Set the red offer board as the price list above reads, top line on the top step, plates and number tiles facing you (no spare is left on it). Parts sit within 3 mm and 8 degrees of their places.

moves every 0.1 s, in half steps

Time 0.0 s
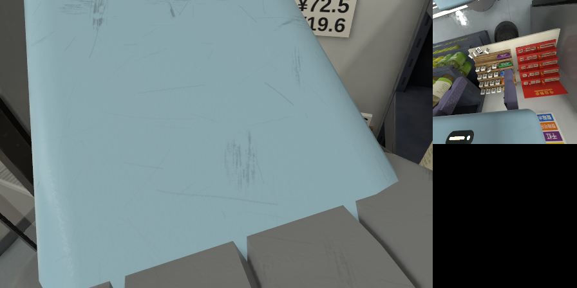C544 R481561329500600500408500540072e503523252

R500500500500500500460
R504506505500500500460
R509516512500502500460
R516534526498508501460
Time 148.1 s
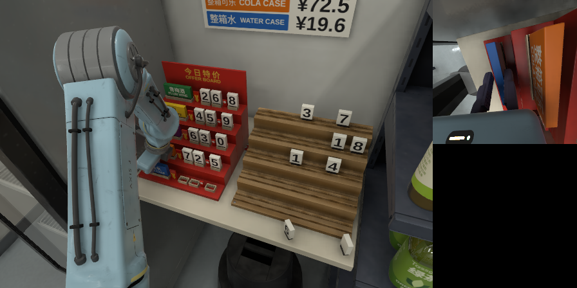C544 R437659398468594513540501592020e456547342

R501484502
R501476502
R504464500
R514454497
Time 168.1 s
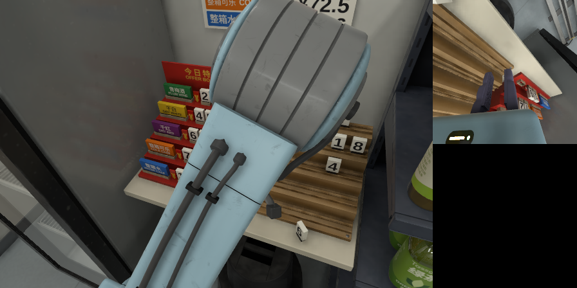C544 R510648351495600507416500446020e513532299

R606516441488540492500
R597518447489536493500
R580518457492526496500
R557516470495514498500
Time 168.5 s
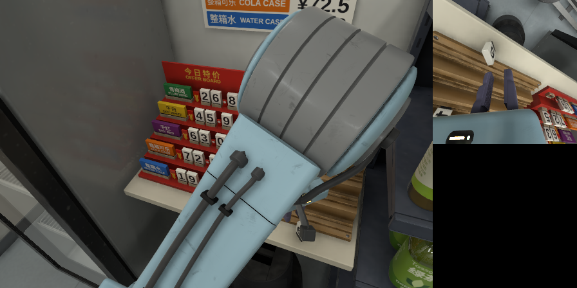C544 R530652340500600501406500467020e518533295

R536516482497506499500
R522518490
R511514494
R504506499
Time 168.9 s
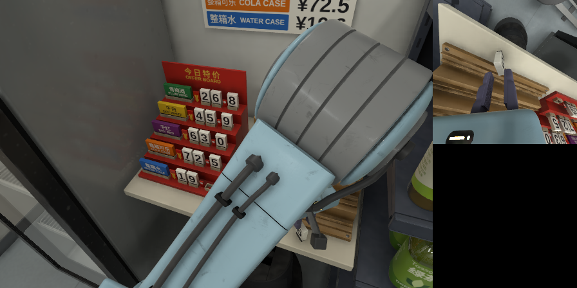C544 R534655338500600500405500468020e522536294

hold
R500500500
hold
R500504500500502500500
R501514502500506500500
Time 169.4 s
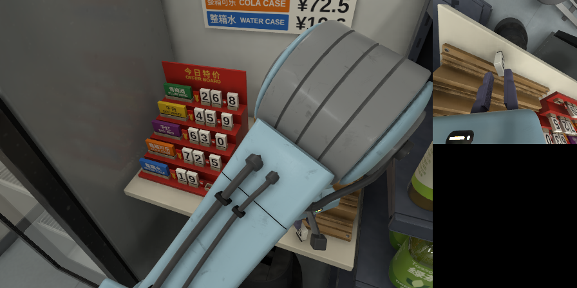C544 R534656338500600500405500469020e522536295

R501520502500508500500
R503520501
R502520499
R505518502
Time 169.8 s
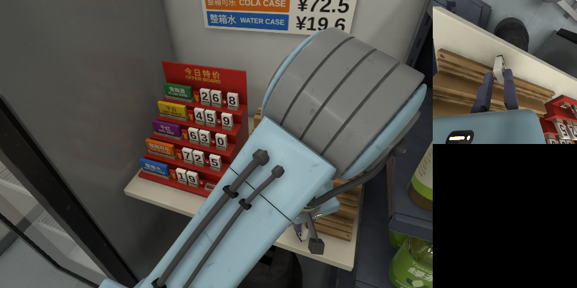C544 R535660338500600500404500472020e523538298

R505510502500500500487
hold
hold
hold
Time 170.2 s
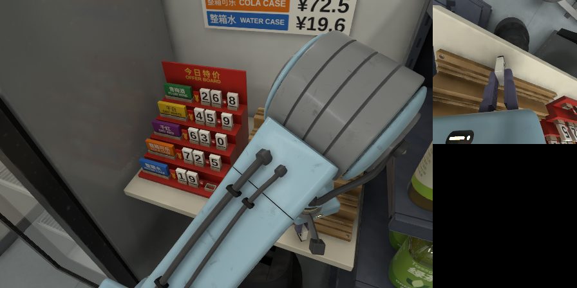C544 R535661338500600500404500472011e524539298

hold
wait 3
R500494500
R500484500
R491478505
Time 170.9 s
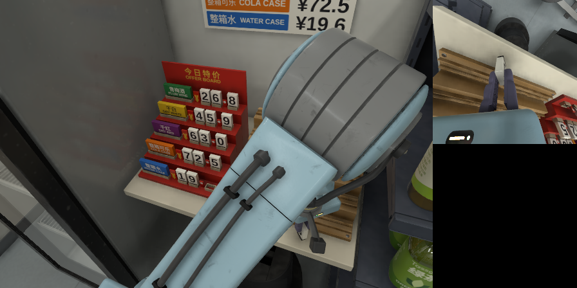C544 R535659338500600500404500472011e523539297

R478478515500498500500
R457480529500488500500
R437484543500476500500
R418486556500464500500
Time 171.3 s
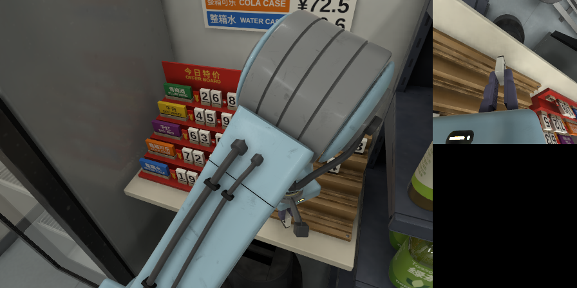C544 R524655346500600500408500460011e518536300

R410490561500454500500
R404490564500450500500e473504542
R405490565500448500500
R407490565500448500500
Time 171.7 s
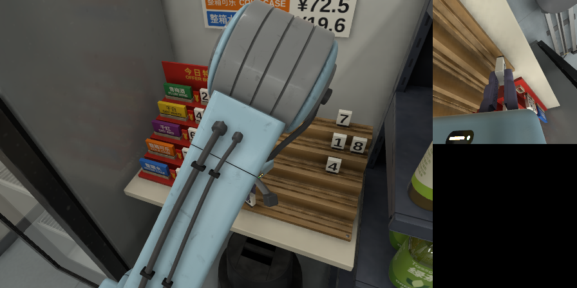C544 R503652360501600500431501428011e511536310

R405490565500450500500
R412492561500456500500
R420496555501462502500
R439500542501476502500
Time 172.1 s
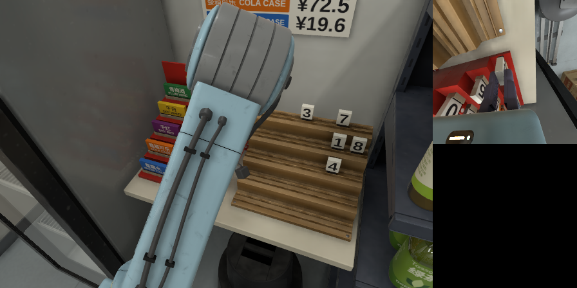C544 R485651373500600500457500410011e505539320

R457504529500488500500
R473510519500494500500
R487516511
R495514504
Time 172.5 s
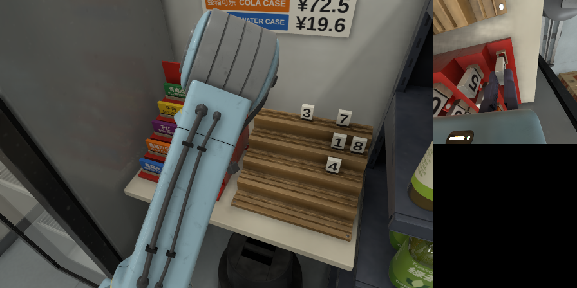C544 R479654376500600500460500408011e502542326

R498508501
hold
hold
hold
R500504500
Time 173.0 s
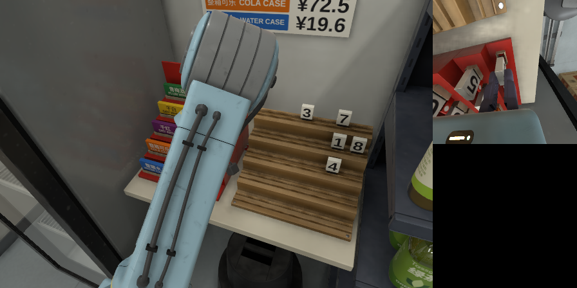C544 R479654376500600500460500408011e502542326

R500508500498500501500
R500512500
R500514500
R500514500
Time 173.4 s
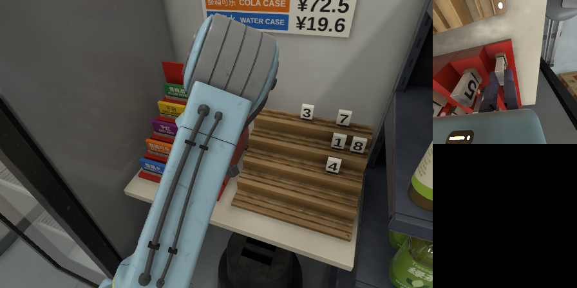C544 R479657377500600499460499408011e502544328

R500512500
R500508500
hold
hold
R500502500501500502510
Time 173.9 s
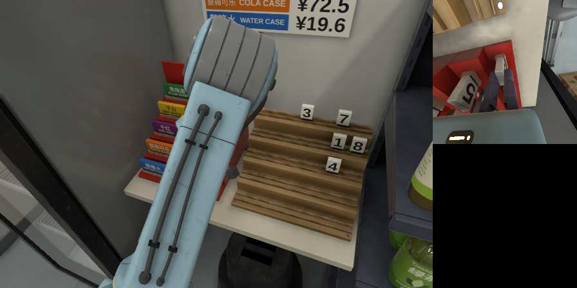C544 R479658377500600499460499408011e502545329

R500502500501500502506
R500502500500500500500
hold
R499496498
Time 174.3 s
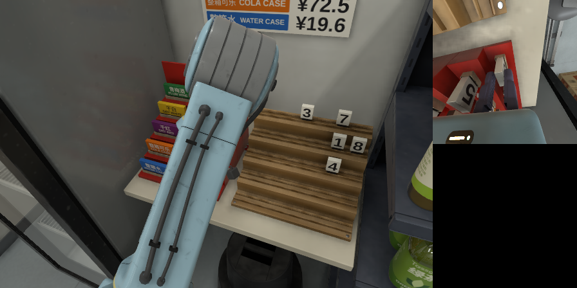C544 R479658376499600500460499408017e502545329

R499492498
R499484498
R499474498
R498462494
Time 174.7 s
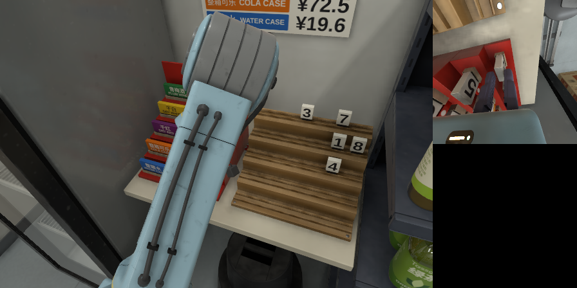C544 R479655376499600500460500408017e502543327

R496448489
R489432476e494458451
R481416460
R479412450500500500540
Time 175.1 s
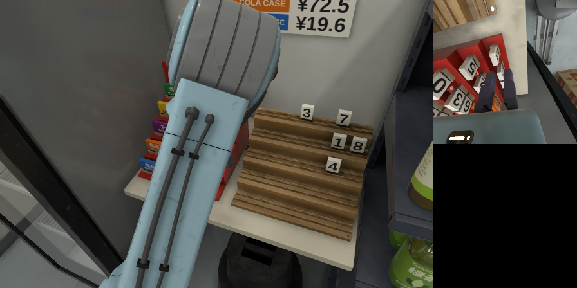C544 R477640371500600500460500408017e500533316

R479416450500500500540
R483434461498500501540
R487452471498500501540
R491476482498500501532
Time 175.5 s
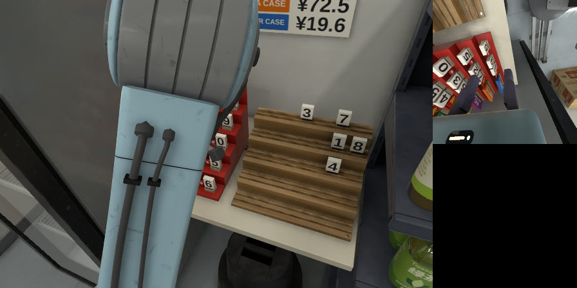C544 R473625362500600500460500408054e493523302

R493494488
hold
R499502498
hold
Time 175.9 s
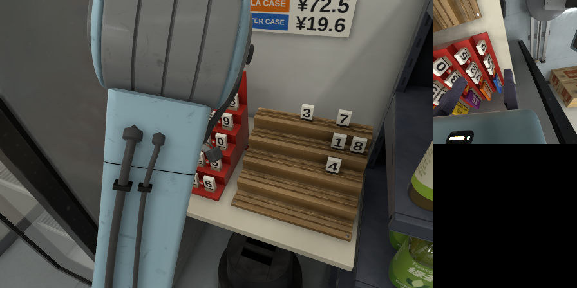C544 R472624360500600499460499408072e493522300

hold
hold
hold
hold
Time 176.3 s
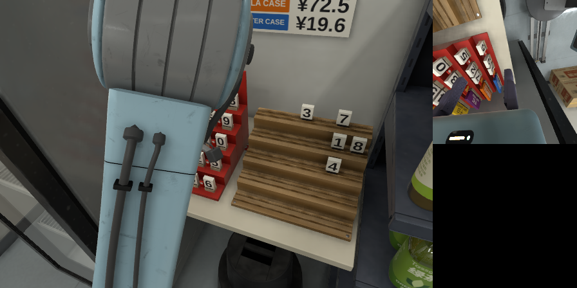C544 R472625360500600499460499408072e493522300

hold
hold
hold
hold
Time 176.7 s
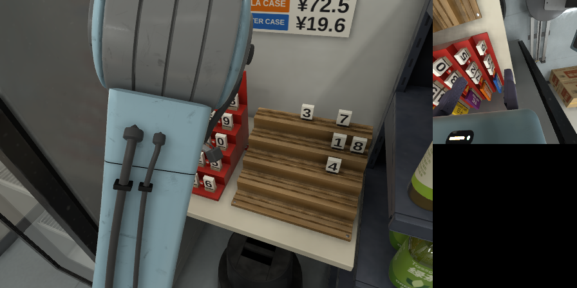C544 R472625360500600499460499408072e493522300

done
